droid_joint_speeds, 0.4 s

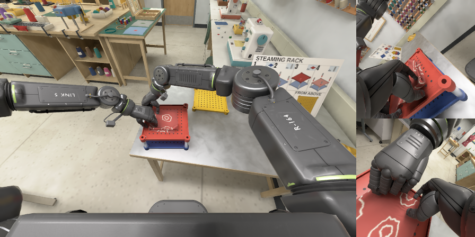R joints 91 1 -105 63 119 -55 -35, 516 120 113, -11 -14 -98, 2 99 -14, 18, tips 13 18 104, 13 60 105, 5 37 62, -8 34 55, -18 34 47. L joints 109 51 -131 112 -41 30 110, 441 120 112, 5 -14 -99, 0 99 -14, 17, tips 13 -19 104, 13 -60 105, 6 -36 61, -8 -34 54, -18 -33 49. Torso joints 702. Base. Head 0 52. Camera 130 2 565, 61 0 -79, 0 -100 0

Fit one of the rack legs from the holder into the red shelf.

[0.02, 0.00, 0.01, 0.01, 0.01, -0.01, 0.01, 0.78, 0.000, 0.000, 0.000, 0.000, 0.000, 0.000, 0.000, 0.001, 0.003, 0.000, 0.000, 0.000, 0.000, -0.001, 0.006, 0.03, 0.02, -0.01, 0.02, 0.00, 0.02, 0.02, 0.78, 0.000, -0.003, 0.001, 0.000, 0.000, 0.000, 0.000, 0.000, 0.003, 0.000, 0.000, 0.003, 0.000, 0.000, 0.000, 0.000, 0.000, 0.000, 0.000, 0.00, 0.00]
